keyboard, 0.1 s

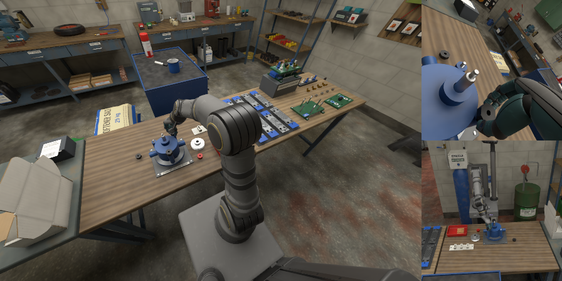R -193 530 482, 1 100 -1, -81 1 58, 23, tips 12 20 104, 20 56 105, 6 57 105. Base. Camera 660, 0 78 63, 100 0 0

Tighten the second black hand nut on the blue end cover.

> e7 x16
